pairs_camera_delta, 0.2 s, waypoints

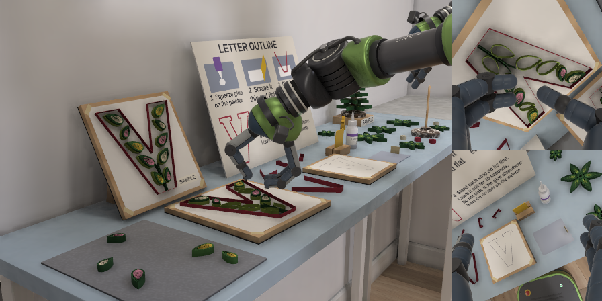R 387 -175 1191, -47 65 60, 84 10 54, 126, tips 0 -75 146, 12 74 147, -12 74 147. L 54 56 900, -26 91 31, -96 -26 -2, 21, tips 0 20 130, 12 -19 131, -12 -19 131. Base. Camera 330, -1 -97 -24

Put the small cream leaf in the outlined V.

R: position x=+0 y=+0 z=+0 | L: position x=-29 y=-9 z=-30 rotation rx=+2.5 ry=-0.9 rz=+7.5 grip=+1 thumb thumb_x=+0 thumb_y=+0 thumb_z=+0 index index_x=+0 index_y=-1 index_z=+0 middle middle_x=+0 middle_y=-1 middle_z=+0 | base forward=+0 left=+0 turn_left=+0.0
